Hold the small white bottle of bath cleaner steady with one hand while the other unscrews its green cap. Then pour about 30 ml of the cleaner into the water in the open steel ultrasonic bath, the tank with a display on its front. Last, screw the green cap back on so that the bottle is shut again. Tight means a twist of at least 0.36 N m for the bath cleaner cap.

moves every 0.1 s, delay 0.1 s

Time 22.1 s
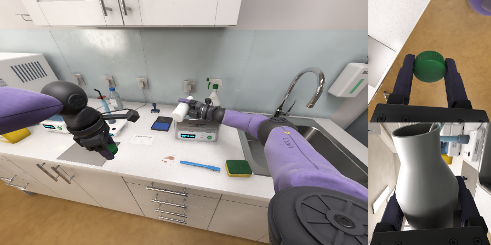C537 R494571376409500542506599515054e559552306 L447573309504599514531513406034e433518247

R500499497500500500500
hold
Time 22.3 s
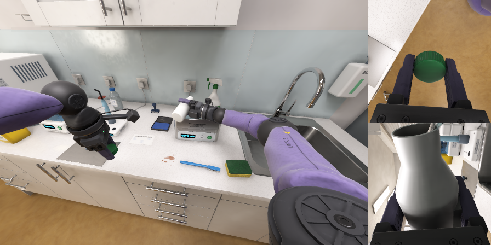C537 R494571376409500542506599515054e559552306 L447573309504599514531513406034e433517247

R500498497
hold
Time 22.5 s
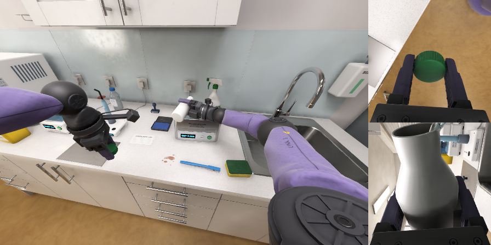C537 R494571376409500541506599515054e558552306 L447573309504599514531513406034e433518247

hold
hold
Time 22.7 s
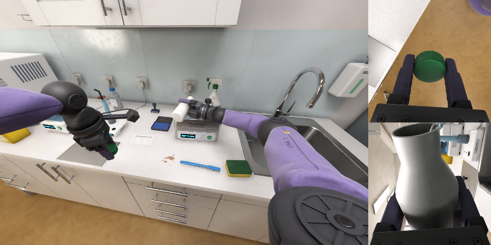C537 R495571376409500541506599515054e559552306 L447573309504599514531513406034e433518247

hold
hold
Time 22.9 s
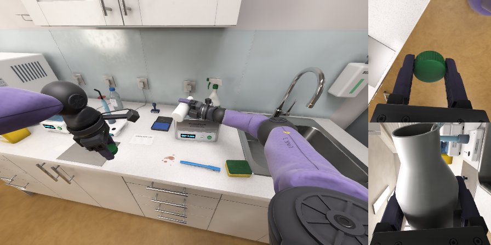C537 R495571376409500542506599515054e559552306 L447573309504599514531513406034e433518247

hold
hold
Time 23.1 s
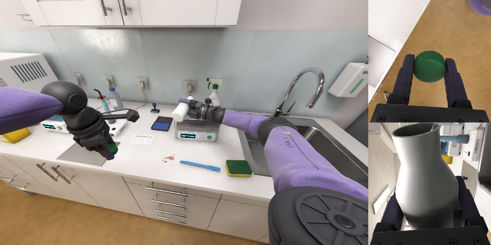C537 R495571376409500542506599515054e559552306 L447573309504599514531513406034e433518247

hold
hold
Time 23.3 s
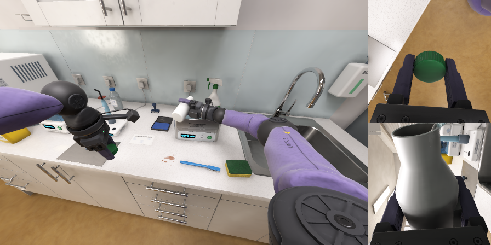C537 R495571376409500542506599515054e559552306 L447573309504599514531513406034e433518247

hold
hold
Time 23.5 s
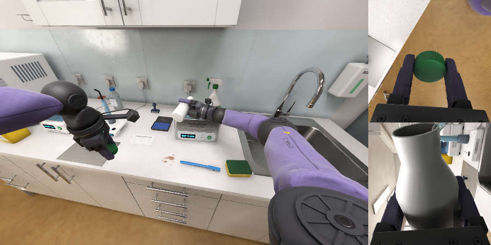C537 R495571376409500542506599515054e559552306 L447573309504599514531513406034e433518247

R500497497503500499500
R500496497506500497500
